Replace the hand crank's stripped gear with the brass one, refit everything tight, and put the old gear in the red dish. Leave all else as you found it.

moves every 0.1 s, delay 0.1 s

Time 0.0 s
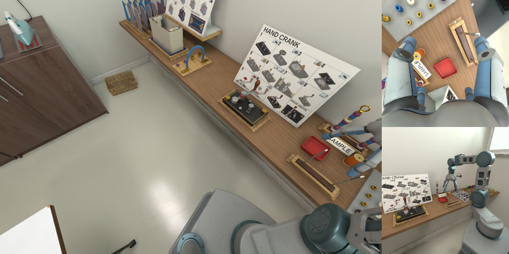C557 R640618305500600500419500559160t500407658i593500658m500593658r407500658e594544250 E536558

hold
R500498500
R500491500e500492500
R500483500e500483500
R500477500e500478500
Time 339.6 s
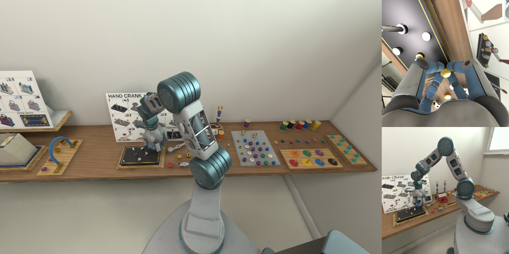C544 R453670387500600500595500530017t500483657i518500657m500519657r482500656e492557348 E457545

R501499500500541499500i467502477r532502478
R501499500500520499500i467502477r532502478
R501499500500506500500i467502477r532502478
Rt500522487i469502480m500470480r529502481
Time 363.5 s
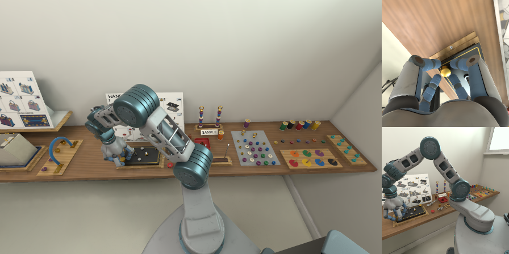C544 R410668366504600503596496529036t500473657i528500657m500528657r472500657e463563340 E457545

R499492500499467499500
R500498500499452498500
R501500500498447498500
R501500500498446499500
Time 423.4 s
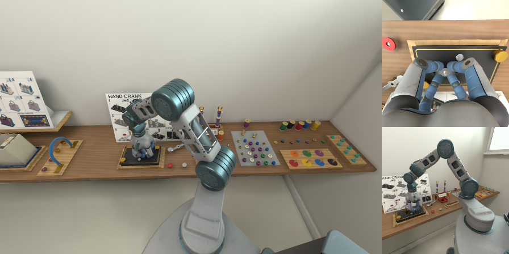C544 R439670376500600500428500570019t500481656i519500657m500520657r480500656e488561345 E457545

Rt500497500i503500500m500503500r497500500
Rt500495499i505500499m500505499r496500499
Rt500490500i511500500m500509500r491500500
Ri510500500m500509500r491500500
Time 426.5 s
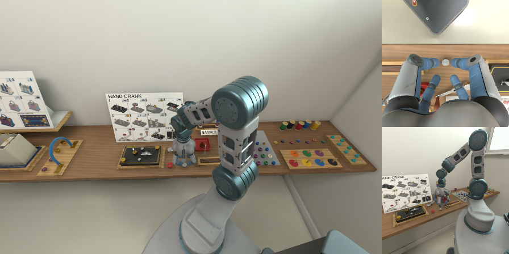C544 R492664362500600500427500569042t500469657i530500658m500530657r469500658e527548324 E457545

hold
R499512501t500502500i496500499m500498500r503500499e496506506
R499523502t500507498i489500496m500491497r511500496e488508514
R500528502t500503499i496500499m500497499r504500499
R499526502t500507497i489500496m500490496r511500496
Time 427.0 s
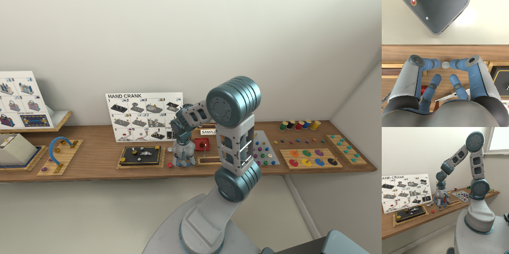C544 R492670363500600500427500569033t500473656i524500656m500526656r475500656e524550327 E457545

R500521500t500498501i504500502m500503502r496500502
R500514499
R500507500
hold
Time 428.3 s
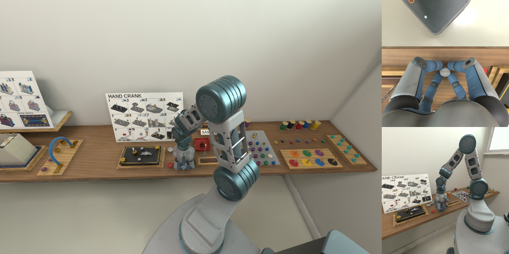C544 R492678363500600500427500569023t500479657i520500658m500520658r479500658e519553333 E457545

Rt500508496i486500493m500486493r514500493
Rt500517490i473500483m500473484r527500484
Rt500523486i465500475m500465476r535500476
Rm500467477
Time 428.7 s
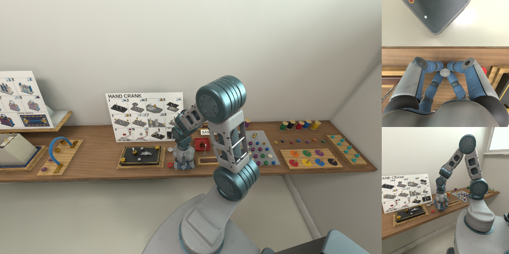C544 R492678363500600500427500569018t500481656i518500657m500518657r481500657e519553333 E457545

Rt500521488i467500477m500467477
Rt500520489
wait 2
R499490500
R496479501500498500500
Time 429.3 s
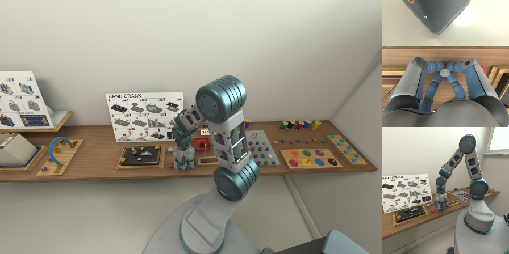C544 R492678363500600500427500569017t500481655i518500656m500518657r481500657e519553333 E457545

R490473502500493500500
R483472504500488500500
R472472507500481500500
R463475509500475500500
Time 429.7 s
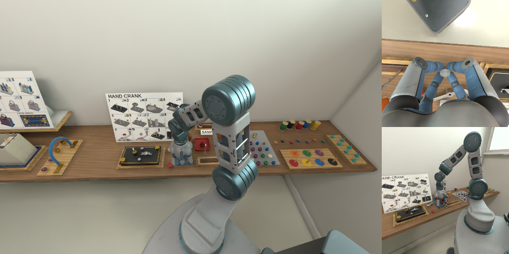C544 R489669364500600500423500564017t500481655i518500656m500518657r481500657e522550328 E457545

R456480511500471500500
R454484512500469500500
R453488512500468500500
R452491511500468500500
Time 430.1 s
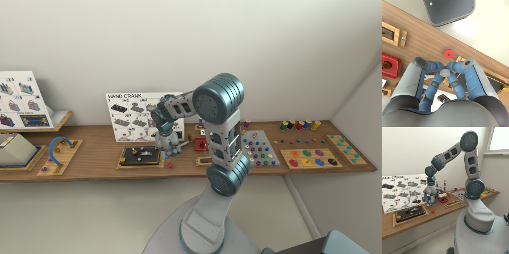C544 R470658368500600500403500525017t500481655i518500656m500518657r481500657e515550331 E457545

R453493511500469500500
R455494511501470500500
R461496510501474500500
R468498508500479500500
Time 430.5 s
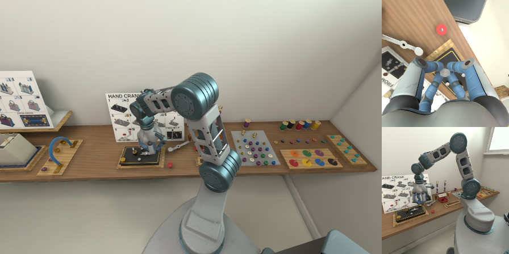C544 R453655373500600499401500484017t500481655i518500656m500518657r481500657e501553337 E457545

R477499506500484500500
R484500504501489501500
R492500501501495501500
hold
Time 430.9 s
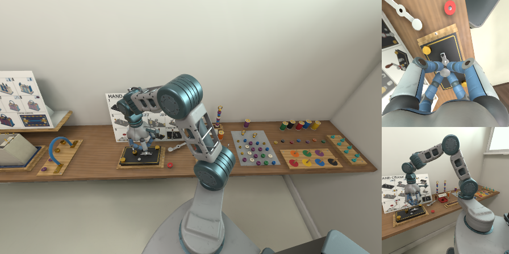C544 R439654376500600500411500454017t500481655i518500656m500518657r481500657e493556341 E457545

hold
hold
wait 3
R501510500e499507503
R501520500
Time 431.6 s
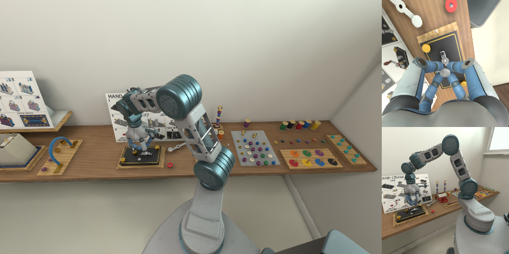C544 R439654376500600500411500454017t500481655i518500656m500518657r481500657e492556341 E457545

R501521500
R500517500m500466476
R500513500
R501510500
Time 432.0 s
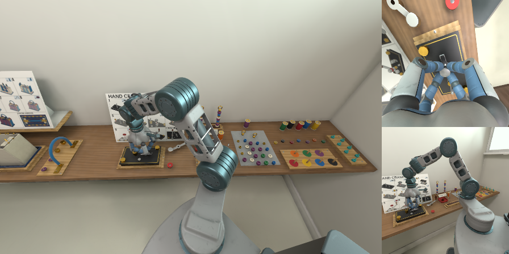C544 R439663376500600500411500454017t500481655i518500656m500518657r481500657e491559343 E457545

R500505500
hold
hold
R500500501500520500500
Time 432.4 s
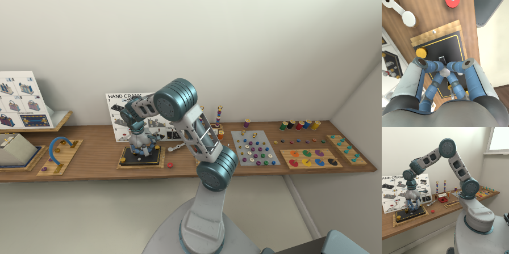C544 R439665376500600500411500454017t500481656i518500657m500517656r481500656e490560343 E457545

R500500501500541500500
R500500501500550500500
R500500501500551500500
R500500501500551500500
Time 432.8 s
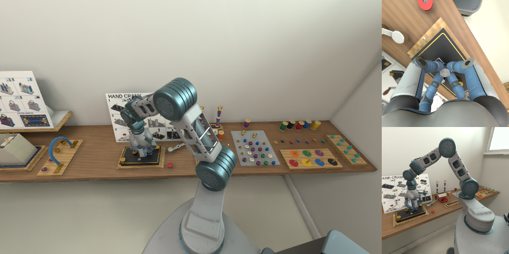C544 R439665376500600500401500490017t500481656i518500657m500517656r481500656e489560343 E457545

R500500501500551499500
R500500501500551500500
R500500501500551500500t500519490e501501500
R500500501499551500500
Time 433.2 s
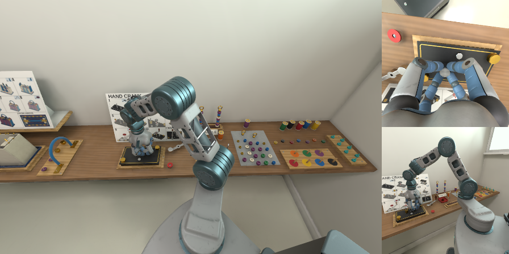C544 R439665376500600501427500568017t500481656i518500657m500517656r481500656e488559343 E457545

R500500501499551500500
R500500501500550500500
R500500501500550500500
R501500501500551500500
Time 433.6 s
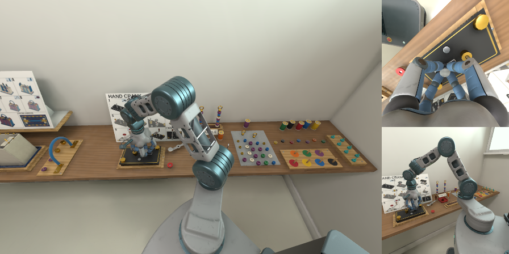C544 R439665377500600500493500600017t500481656i518500657m500517656r481500656e488559344 E457545

R501500501500551500500
R500500501500550500500e502501500
R500500501500547500500
R500500501500530501500
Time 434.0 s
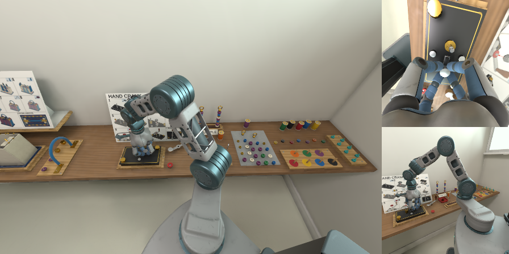C544 R440665377500600500563500578017t500481656i518500656m500517656r481500657e488558344 E457545

R500500501
hold
R500500501500500500500t500520489i467499477m500467477r534499476
hold
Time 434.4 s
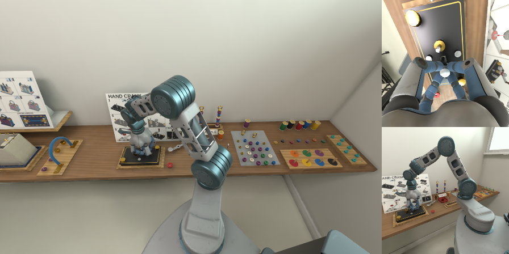C544 R439665377500600500581500558017t500481656i518500656m500517656r481500656e488558344 E457545

hold
Rt500515492i474499484m500474484r527499483
Rt500505498i491500496m500491496r510500496
Rt500499500i501500500m500501500r499500500
Rt500497500i503500500m500503500r497500500
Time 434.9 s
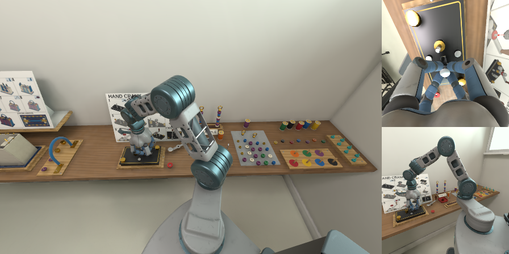C544 R439665377500600500581500558018t500480656i518500657m500518656r481500657e488558344 E457545

Rt500496500i505500500m500505500r496500500
Rt500494500i508500500m500508500r494500500
Rt500494501r493500500
Rt500497501r496500500
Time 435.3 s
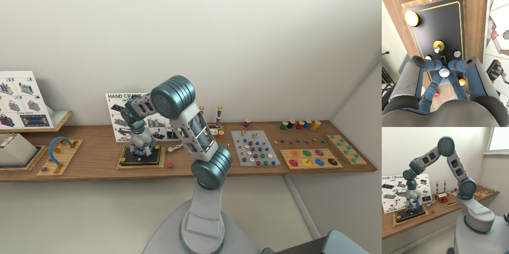C544 R439665377500600500581500558029t500475656i524500657m500523657r476500657e488558344 E457545

R500499499
R500493499
R500488500500496500500
R500490500500477500500
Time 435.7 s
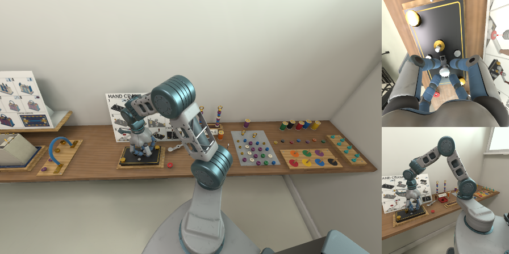C544 R439664376500600500581500558036t500472657i528500657m500527657r472500657e488558343 E457545

R500496500500457500500
R500500500500447500500
R500500500500445500500
R500500500500445500500
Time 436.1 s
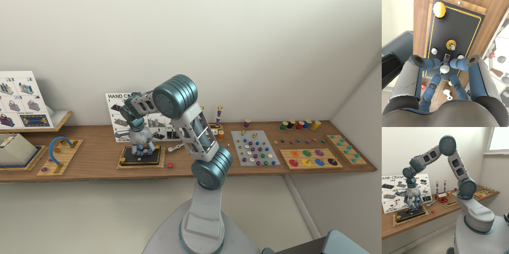C544 R439662377500600500541500591036t500472657i528500657m500527657r472500657e490557343 E457545

R500500500500446500500
R500500499500446500500
R500500499500445500500
R500500500501445500500e502504500
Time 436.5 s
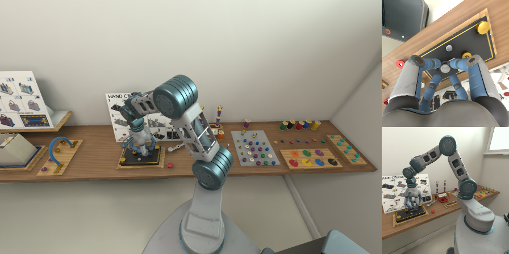C544 R439662376500600500462500592036t500472657i528500657m500527657r472500657e490557343 E457545

R499500500501445500500
R500500500500445500500
R499500500500445499500
R500500500500446499500
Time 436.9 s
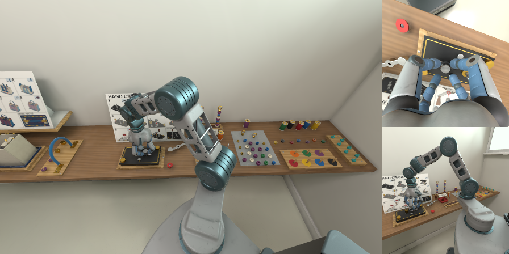C544 R439662376500600500406500535036t500472657i528500657m500527657r472500657e490558343 E457545

R500500499500446500500
R500500500500445500500
R500500500500445500500e503503499
R500500500500445500500
